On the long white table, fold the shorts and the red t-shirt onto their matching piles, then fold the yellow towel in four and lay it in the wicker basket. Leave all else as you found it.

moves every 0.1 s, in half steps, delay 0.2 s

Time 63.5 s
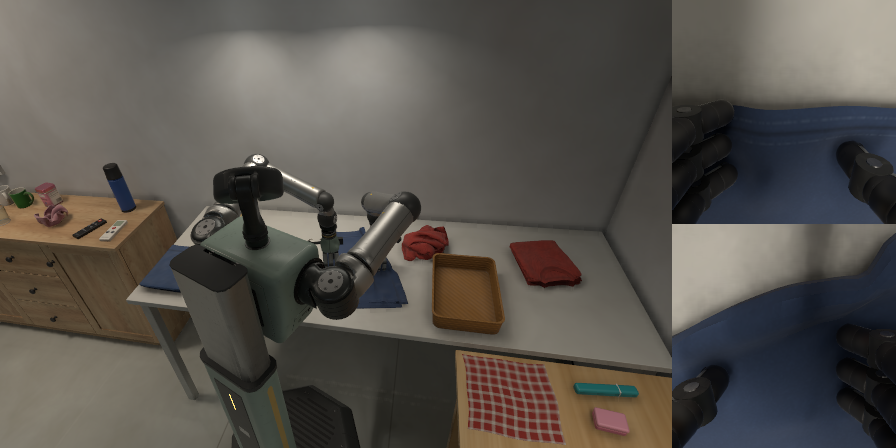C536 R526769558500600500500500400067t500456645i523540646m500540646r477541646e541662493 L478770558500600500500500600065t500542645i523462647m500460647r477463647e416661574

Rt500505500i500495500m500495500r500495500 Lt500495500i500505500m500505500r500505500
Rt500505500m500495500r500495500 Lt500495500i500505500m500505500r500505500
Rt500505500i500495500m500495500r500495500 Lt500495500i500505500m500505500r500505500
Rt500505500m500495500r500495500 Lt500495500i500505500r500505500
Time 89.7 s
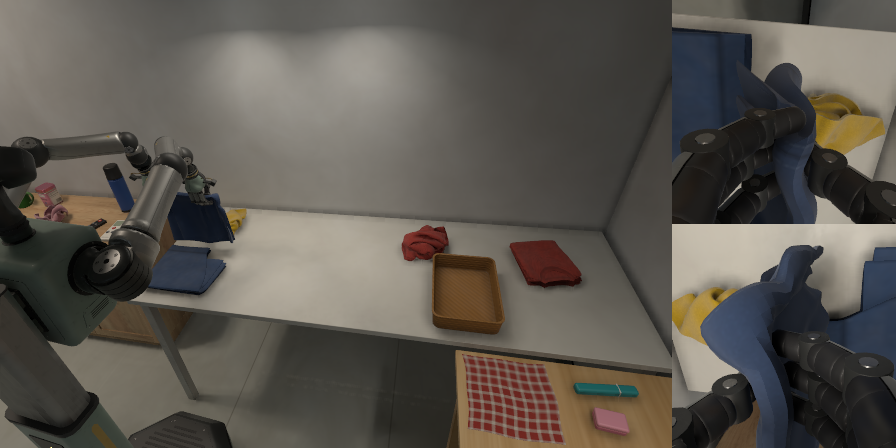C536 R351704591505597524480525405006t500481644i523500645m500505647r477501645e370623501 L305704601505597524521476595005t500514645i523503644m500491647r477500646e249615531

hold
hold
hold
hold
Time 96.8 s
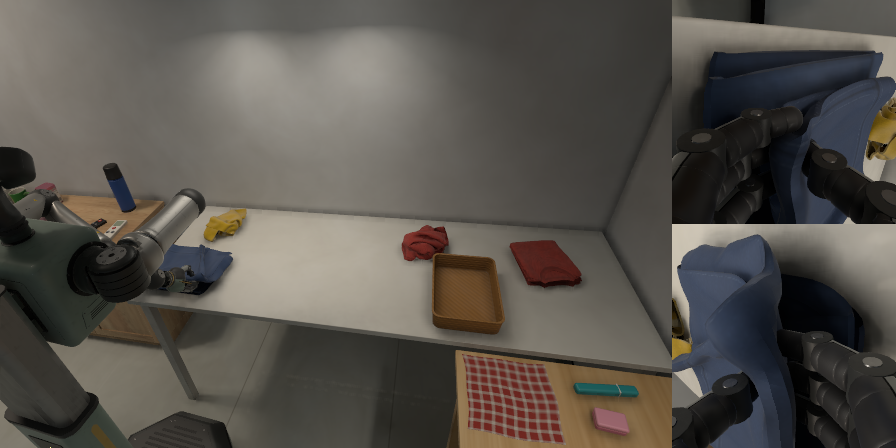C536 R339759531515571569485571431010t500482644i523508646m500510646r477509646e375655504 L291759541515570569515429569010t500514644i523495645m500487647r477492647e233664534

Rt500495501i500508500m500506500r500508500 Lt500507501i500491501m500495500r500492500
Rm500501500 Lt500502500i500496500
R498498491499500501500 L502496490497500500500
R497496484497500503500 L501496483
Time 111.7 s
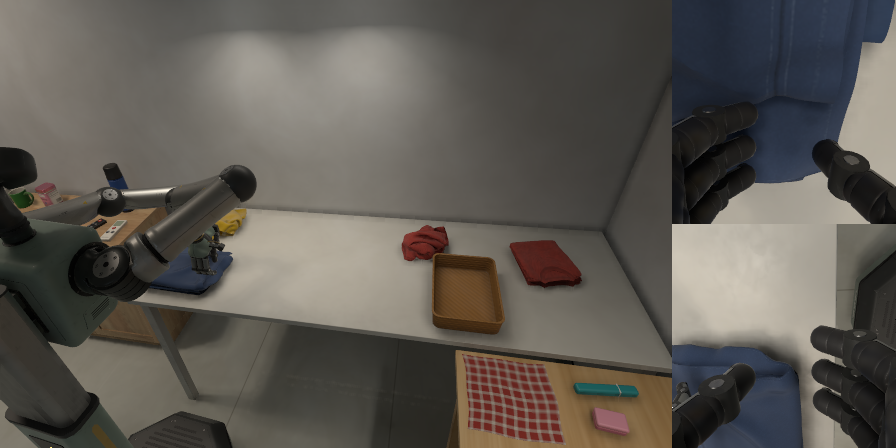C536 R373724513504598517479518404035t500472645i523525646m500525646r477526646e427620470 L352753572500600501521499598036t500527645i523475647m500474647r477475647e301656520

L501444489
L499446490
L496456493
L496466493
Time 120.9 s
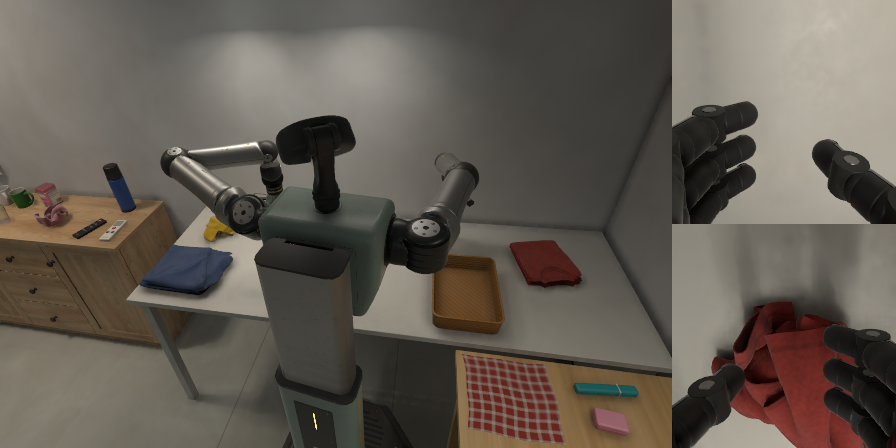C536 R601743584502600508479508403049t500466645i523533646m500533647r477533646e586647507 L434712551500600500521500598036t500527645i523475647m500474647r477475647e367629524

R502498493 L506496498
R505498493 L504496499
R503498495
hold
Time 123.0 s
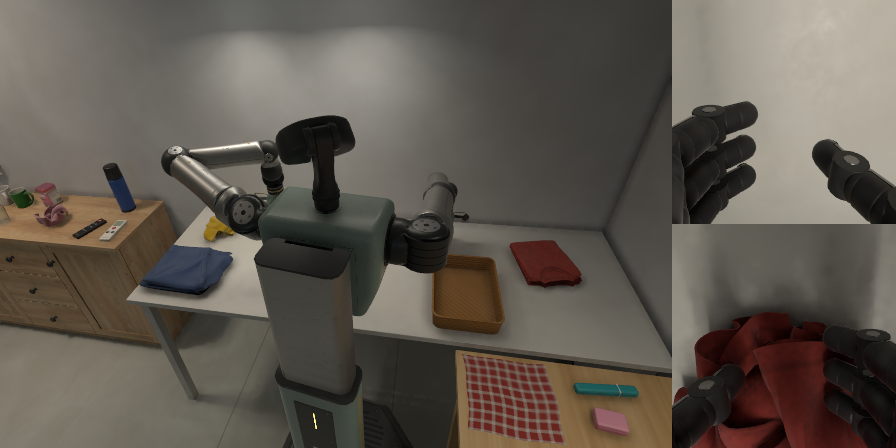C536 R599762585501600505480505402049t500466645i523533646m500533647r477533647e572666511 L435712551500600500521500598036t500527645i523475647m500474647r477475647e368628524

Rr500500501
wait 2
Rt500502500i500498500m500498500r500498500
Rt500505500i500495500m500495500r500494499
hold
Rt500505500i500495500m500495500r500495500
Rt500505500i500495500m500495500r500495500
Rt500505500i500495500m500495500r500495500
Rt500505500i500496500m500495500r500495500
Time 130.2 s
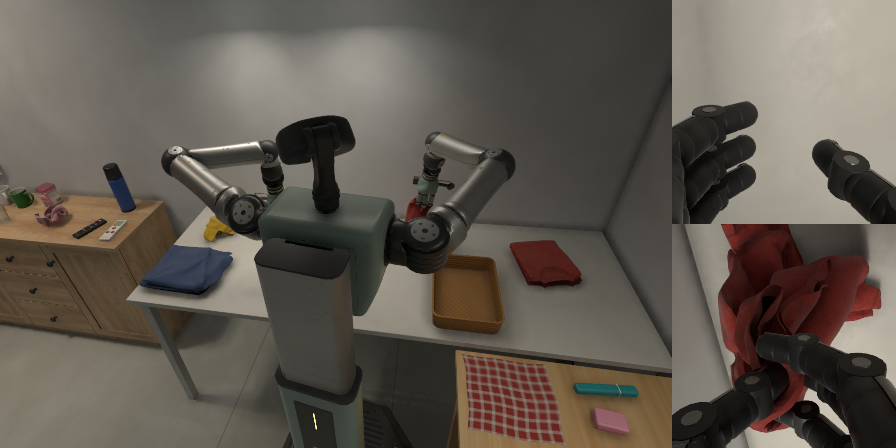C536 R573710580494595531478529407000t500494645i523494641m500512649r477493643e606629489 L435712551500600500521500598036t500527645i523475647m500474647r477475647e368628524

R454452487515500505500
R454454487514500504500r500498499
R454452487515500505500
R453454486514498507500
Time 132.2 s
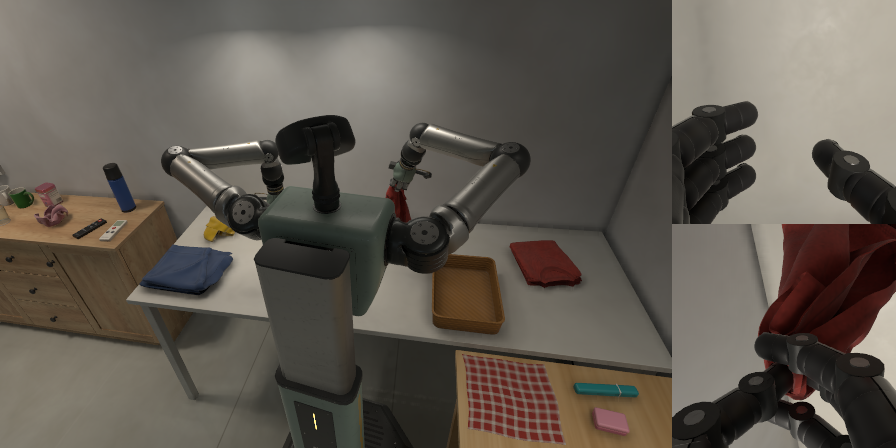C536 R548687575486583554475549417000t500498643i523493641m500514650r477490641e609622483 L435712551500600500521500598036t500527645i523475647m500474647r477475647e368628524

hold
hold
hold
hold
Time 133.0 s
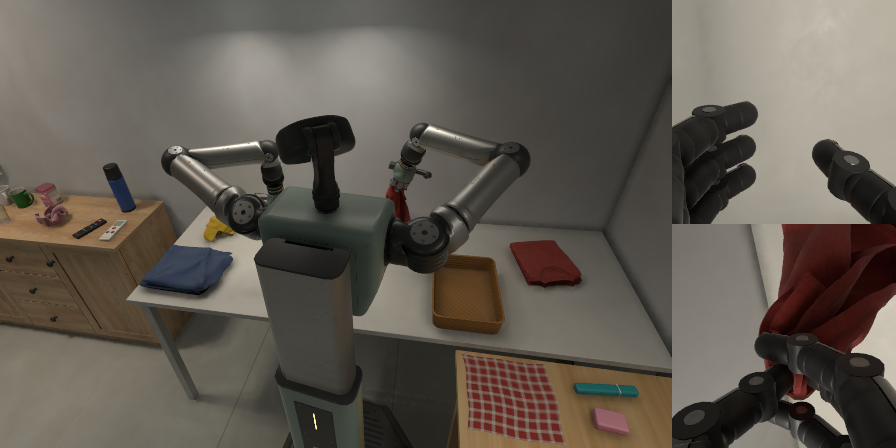C536 R548687575486583554475549417000t500498643i523493641m500514650r477490641e609622483 L435712551500600500521500598036t500527645i523475647m500474647r477475647e368628524

hold
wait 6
B499506504
B498518511
B497532520
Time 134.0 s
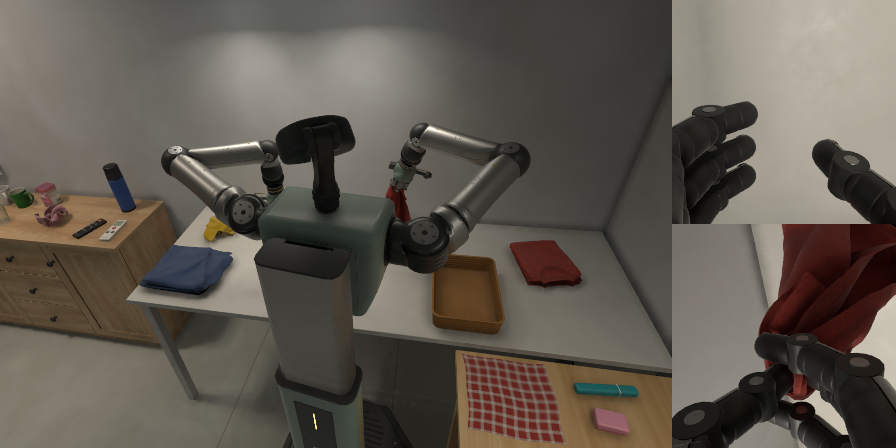C536 R547687575486583554475549417000t500498643i523493641m500514650r477490641e608622484 L434711551500600500520500598036t500527645i523475647m500474647r477475647e367628524

B496544527
R483498502500500497500 B494552532
B494553533
B494550531
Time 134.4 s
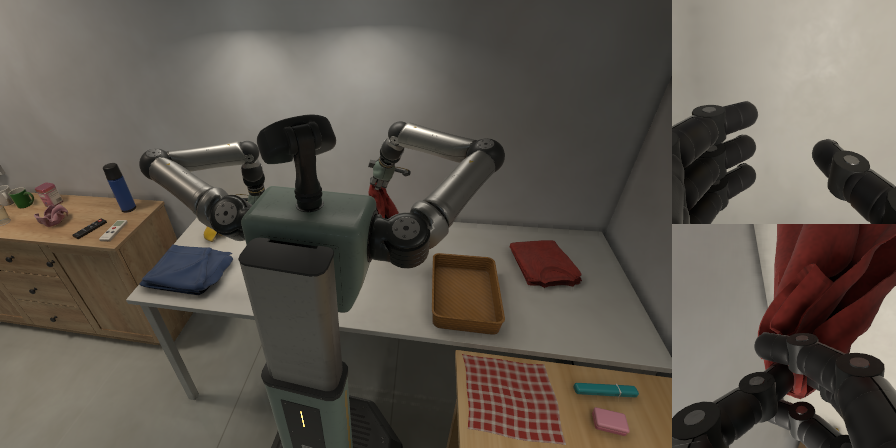C536 R518687584482583552482549415000t500498643i523493641m500514650r477490641e586622498 L408712551500600500513500599036t500527645i523475647m500474647r477475647e343628518

R512496495 B495542526
B496529518
B498515510
L510496496
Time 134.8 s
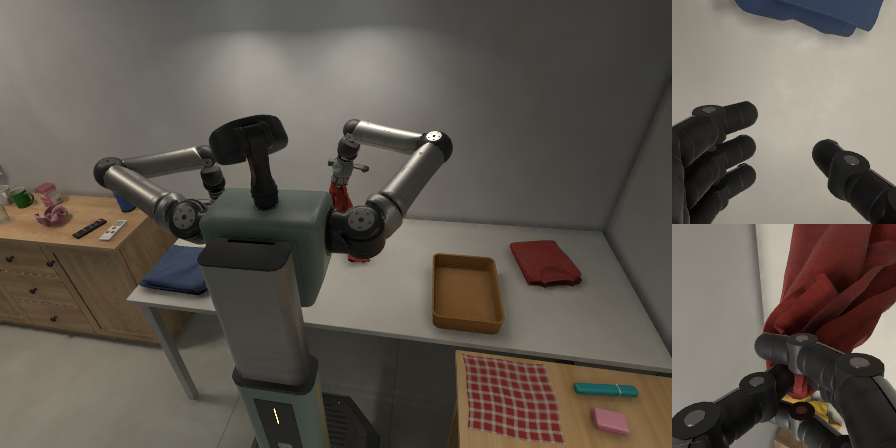C536 R486687590479583551489550414000t500498643i523493641m500515650r477490641e563622509 L379712548501600500505500600036t500527645i523475647m500474647r477475647e319628512

hold
R503500497
hold
hold
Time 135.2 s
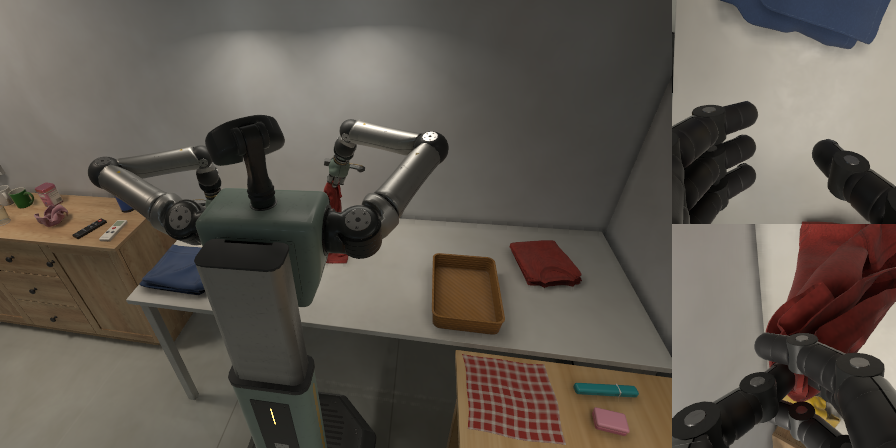C536 R488687590477583551489550414000t500498643i523493641m500515650r477490641e562623509 L380711548500600500504500600036t500527645i523475647m500474647r477475647e318628511

hold
hold
hold
hold
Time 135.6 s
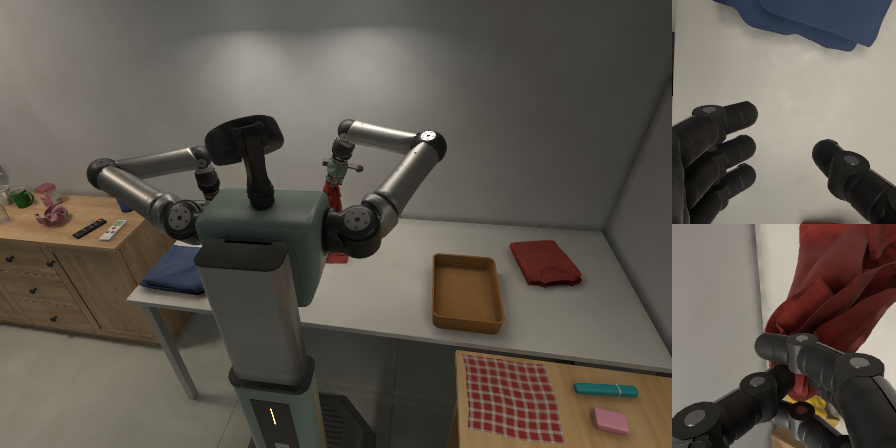C536 R485687590478583551489550414000t500499643i523493641m500515650r477490641e561622510 L378712548501600500504500600036t500527645i523475647m500474647r477475647e317628510

hold
hold
hold
hold
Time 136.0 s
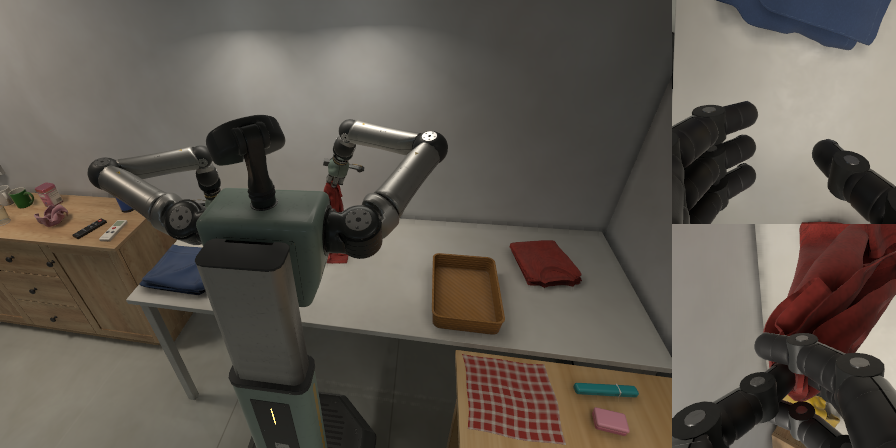C536 R486687590478583551489550414000t500499643i523493641m500515650r477490641e561622510 L379712548500600500504500600036t500527645i523475647m500474647r477475647e317628511

hold
hold
Rt500516490m500475490
hold
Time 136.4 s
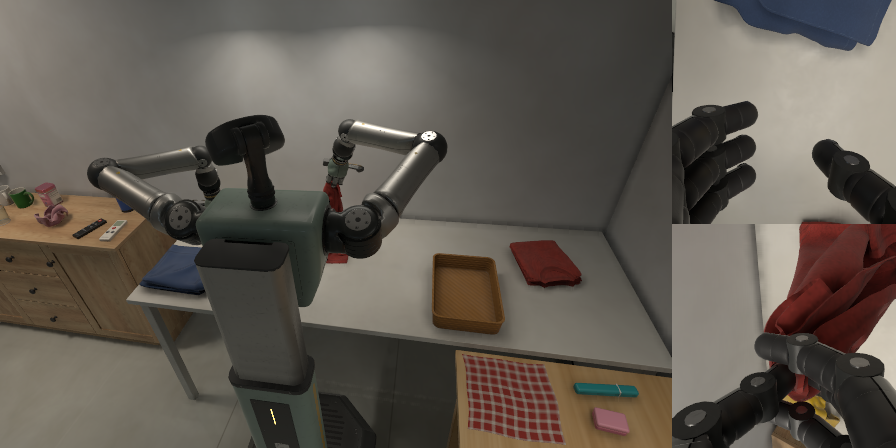C536 R486687590478583551489550414000t500499642i523493641m500515650r477490641e561622510 L379712548500600500504500600036t500527645i523475647m500474647r477475647e317628511

hold
hold
hold
hold
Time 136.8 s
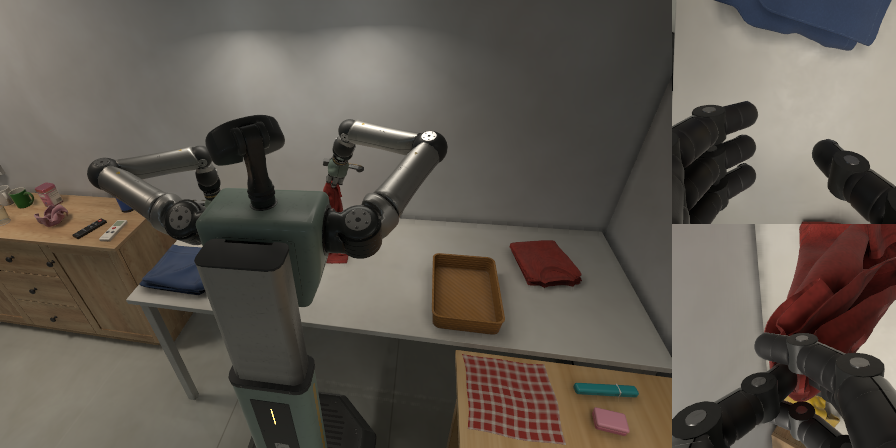C536 R486687590478583551489550414000t500500642i523493641m500515650r477490641e561622510 L379712548500600500504500600036t500527645i523475647m500474647r477475647e317628511

hold
hold
hold
hold
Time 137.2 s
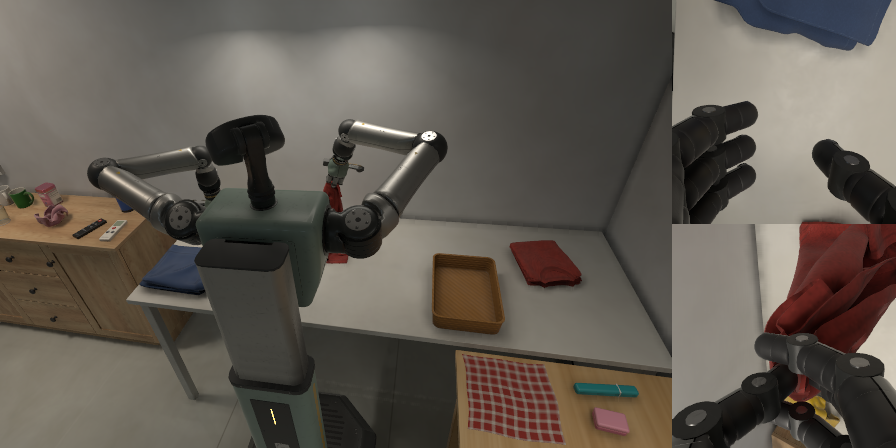C536 R486687590478583551489550414000t500500642i523493641m500515650r477490641e561622510 L379712548500600500504500600036t500527645i523475647m500474647r477475647e317628511

hold
hold
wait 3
R489504496499500501500
R475512498
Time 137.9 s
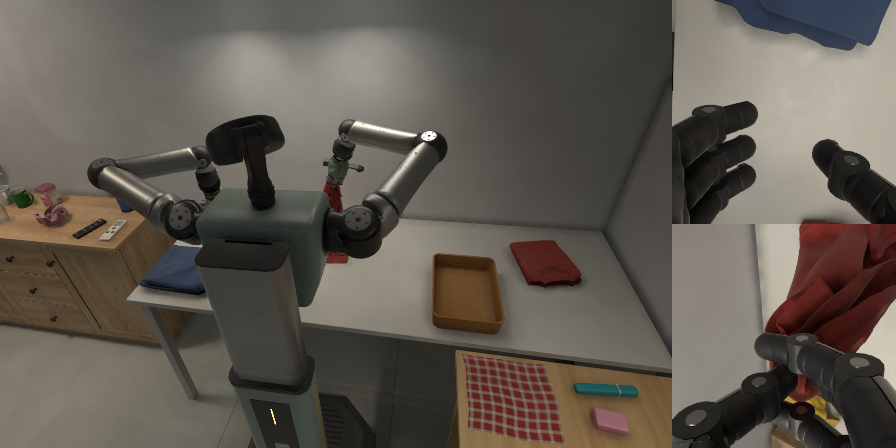C536 R486687590478583551489550414000t500500642i523493641m500515650r477490641e561622510 L379712548500600500504500600036t500527645i523475647m500474647r477475647e317628511

R460522498498500504500
R451528498497502505500
R445532498495502507500
R445532495495500507500
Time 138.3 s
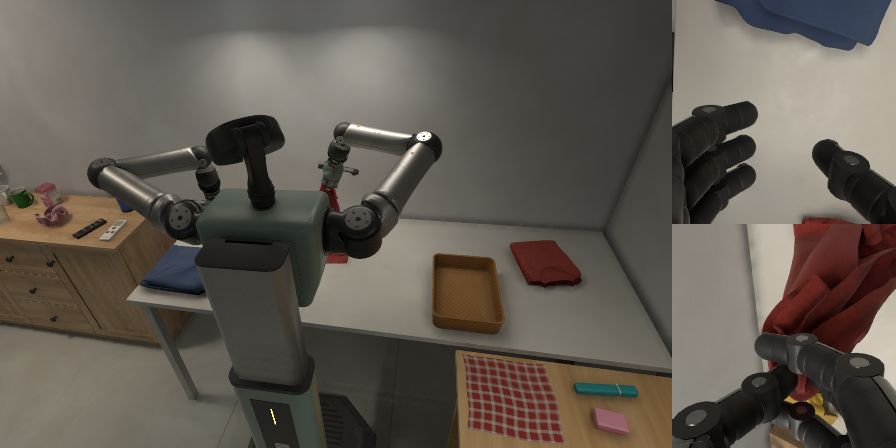C536 R478692590476584549487547413000t500500642i523493641m500516650r477490641e556625514 L379712548500600500504500600036t500527645i523475647m500474647r477475647e317628511

R448532495497500505500
R448532495497500505500
R448534495497500505500
R448534495497500505500e465518523
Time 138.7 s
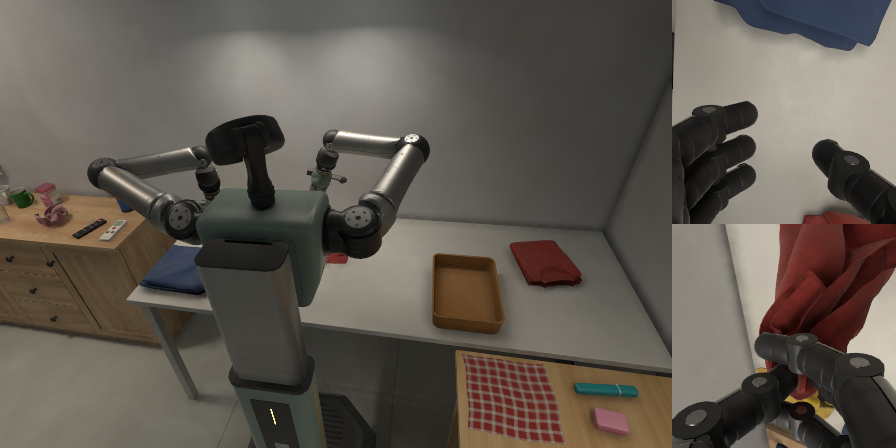C536 R465699590472584546485544411000t500500642i523493641m500516650r477490641e549629521 L379712548500600500504500600036t500527645i523475647m500474647r477475647e317628511

R448536495495502507500
R449534494495502507500
R451536496497500505500
R451536496497500505500
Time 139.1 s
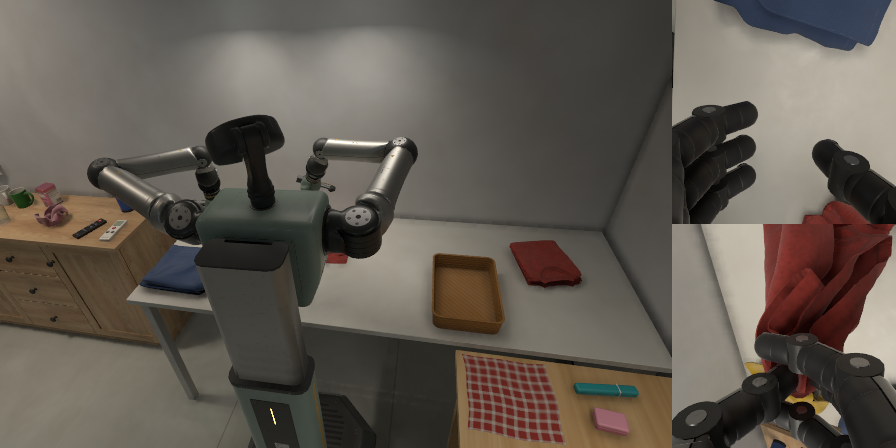C536 R453708590469585543483540410000t500500642i523493641m500516651r477490641e541634526 L379712548500600500504500600036t500527645i523475647m500474647r477475647e317628511

R449536494497500505500
R449536494497500505500
R452538494497500505500
R452538494498498504500
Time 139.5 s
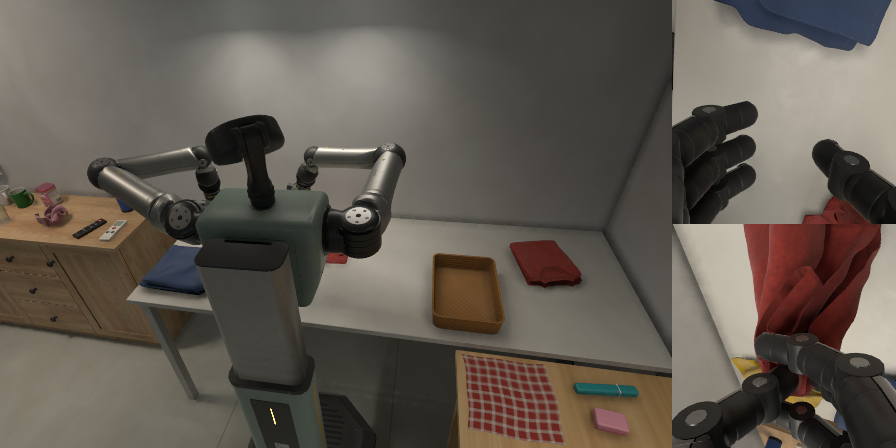C536 R442716589466585541481536409000t500500642i523493641m500516651r477490641e533640530 L379712548500600500504500600036t500527645i523475647m500474647r477475647e317628511

R452538491498498504500
R452538491498498504500
R454540493498498504500
R454540493498500504500e458528507
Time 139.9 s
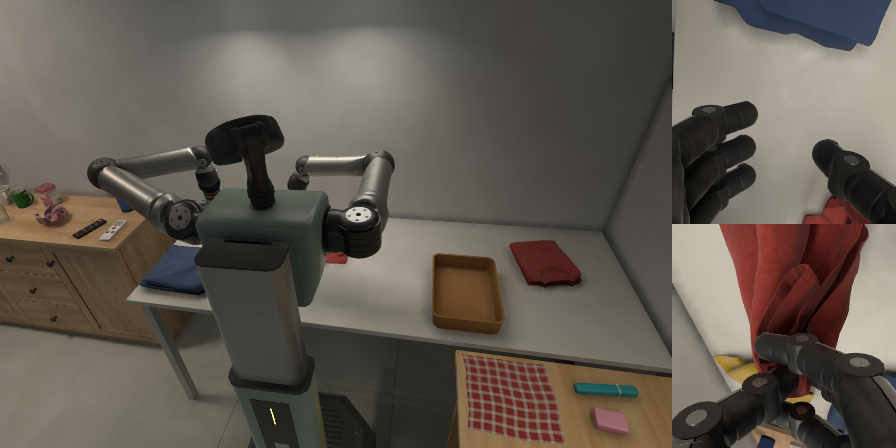C536 R431725588463585538481534408000t500501641i523493641m500516651r477490641e524647532 L379712548500600500504500600036t500527645i523475647m500474647r477475647e317628511

R454540493498500504500e457526506
R455542492498498504500e456530504
R455542492498498504500
R455540492500498506500
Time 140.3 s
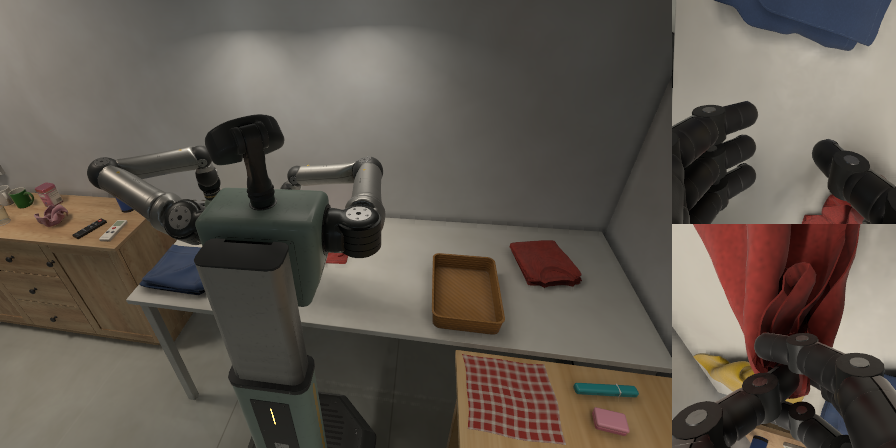C536 R420735587460584536481532407000t500501641i523493641m500516651r477490641e515653533 L379712548500600500504500600036t500527645i523475647m500474647r477475647e317628511

R458538492500500506500
R462536491498500504500
R471528491
R479520494
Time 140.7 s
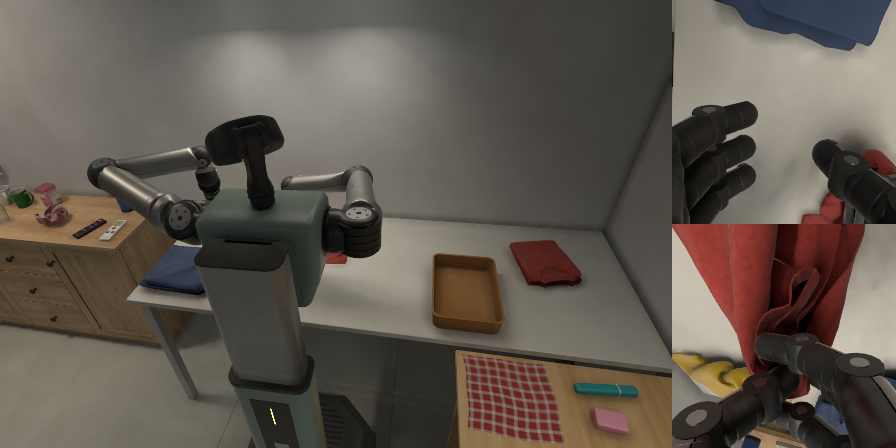C536 R411744586458584535481529406000t500501641i523493641m500516651r477490641e507660533 L379712548500600500504500600036t500527645i523475647m500474647r477475647e317628511

R490510495
R499502496500500503500
hold
hold
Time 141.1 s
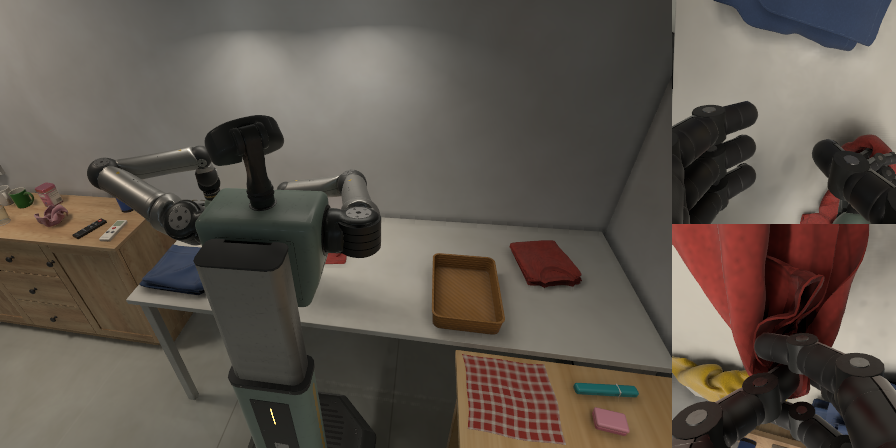C536 R407747585457583535481529406000t500501641i523493641m500516651r477490641e504662533 L379712548500600500504500600036t500527645i523475647m500474647r477475647e317628511

hold
hold
hold
R500496500
hold
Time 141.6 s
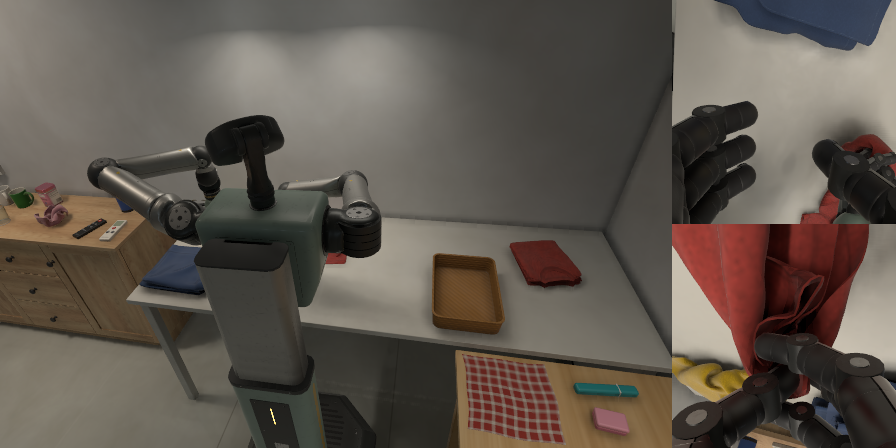C536 R407747586456583535481529406000t500501641i523493641m500516651r477490641e505662533 L379712548500600500504500600036t500527645i523475647m500474647r477475647e317628511

R500498497
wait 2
Rt500513492i500501500m500475490
Rt500502497i500510503m500485493r500510503
Rt500483502i500519504m500501495r500526505
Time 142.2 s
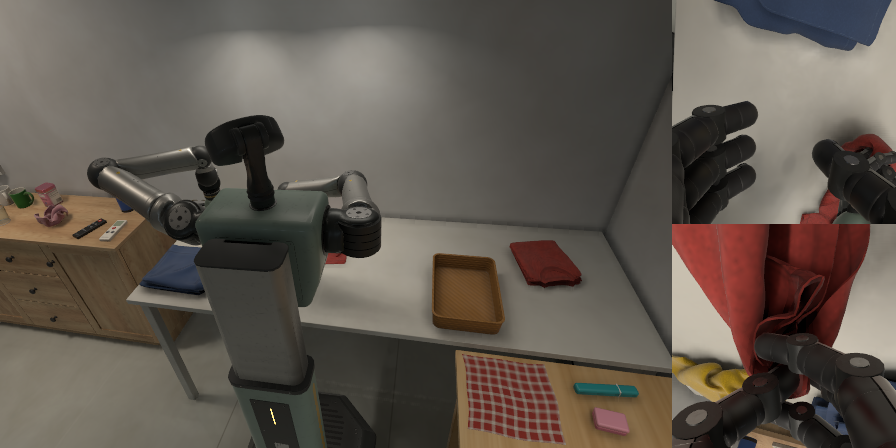C536 R407747586456583535481529406000t500501641i523493641m500516651r477490641e504662533 L379712548500600500504500600036t500527645i523475647m500474647r477475647e317628511

Rt500472504i500531505m500509496r500530505
Rt500470504i500525503m500514497
Rt500480502i500518501r500517501
Rt500491500m500506500
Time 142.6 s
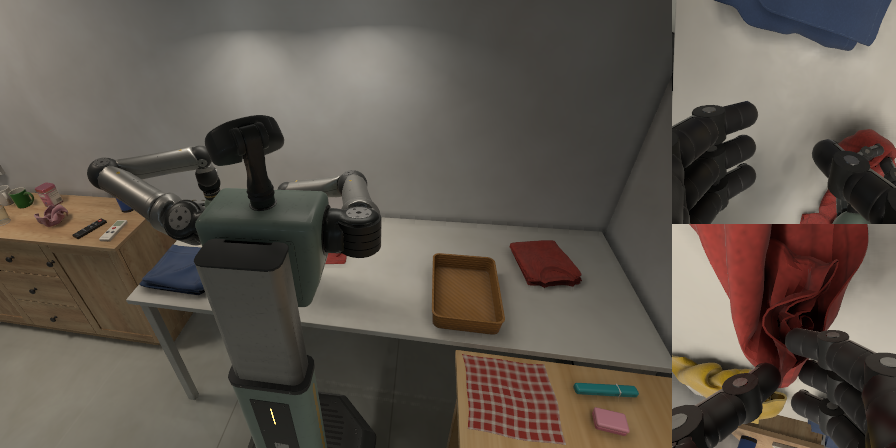C536 R407747586456583535481529406025t500479645i523520646m500522646r477518646e504662533 L379712548500600500504500600036t500527645i523475647m500474647r477475647e317628511

Rt500497500
hold
hold
hold
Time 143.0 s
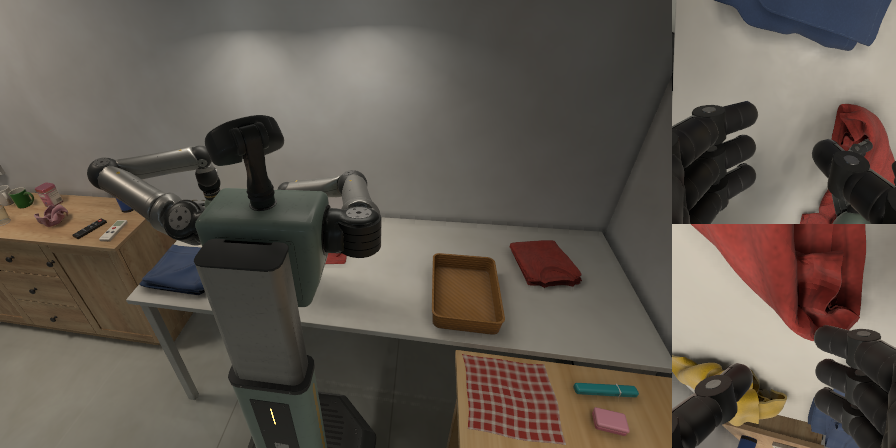C536 R407747586456583535481529406040t500470645i523528646m500528646r477528647e504662533 L379712548500600500504500600036t500527645i523475647m500474647r477475647e317628511

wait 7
R505476493497500497500
R509450489495500494500
R515428484493498493500
R520418477492498491500
R527430473491500490500
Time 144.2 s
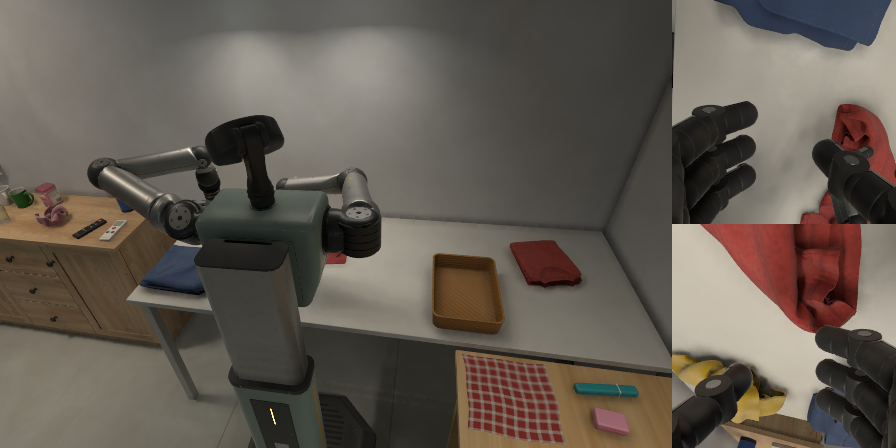C536 R408740584459585532482527405040t500470645i523528646m500528646r477528647e505656534 L379712548500600500504500600036t500527645i523475647m500474647r477475647e317628511

R533450468492502491500
R542464466493502493500
R550470463493502493500e528468499
R561472457493504493500
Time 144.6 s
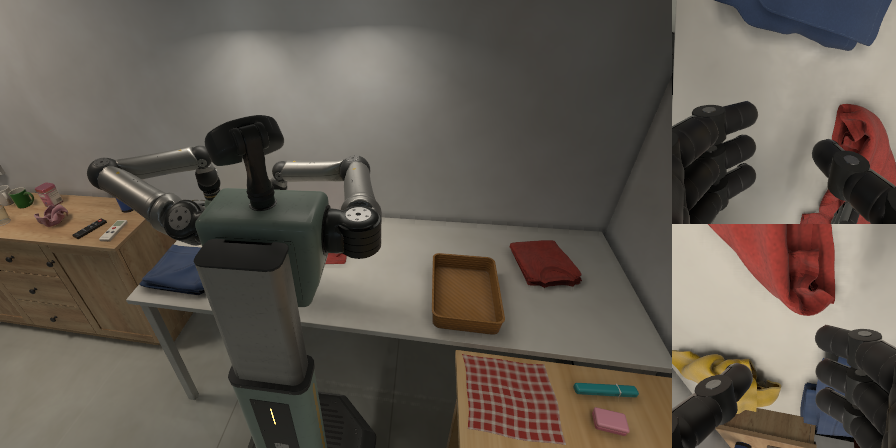C536 R415727578464589528483523404040t500470645i523528646m500528646r477528647e510648534 L379712548500600500504500600036t500527645i523475647m500474647r477475647e317628511

R569472455493504493500
R575476452493502493500
R580476451492502494500
R584480450492502494500
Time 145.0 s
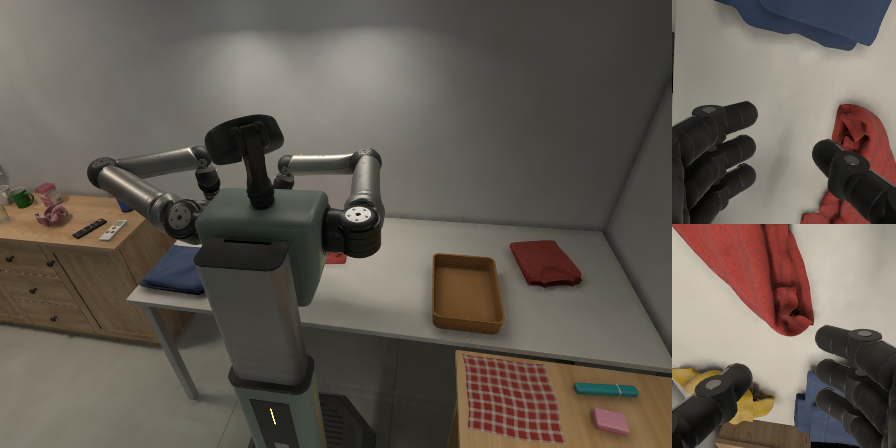C536 R428721569470592524482520404040t500470645i523528646m500528646r477528647e522642532 L379712548500600500504500600036t500527645i523475647m500474647r477475647e317628511

R590482450493502493500
R592484450493502493500
R597486449493502493500e570466468
R596488452492502494500e572456461
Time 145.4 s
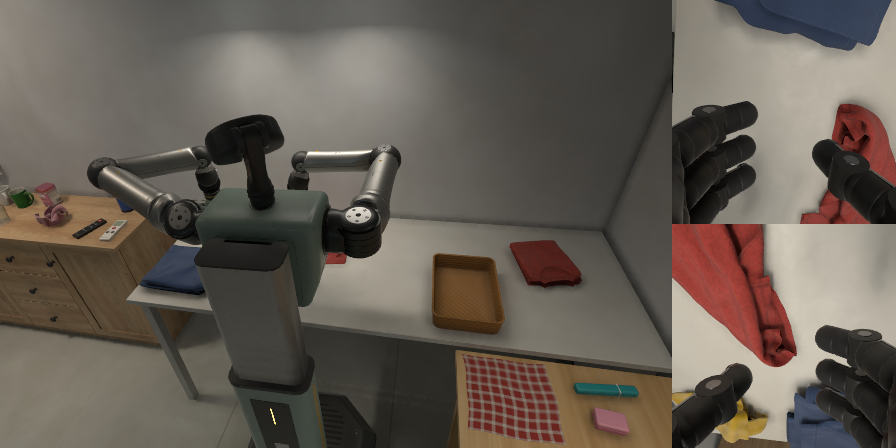C536 R447717559475595521481516403040t500470645i523528646m500528646r477528647e538639528 L379712548500600500504500600036t500527645i523475647m500474647r477475647e317628511

R595488453492502494500e569468458
R598490456492502491500e565472456
R596494461492502491500e561464451
R590494466492502494500e560476450
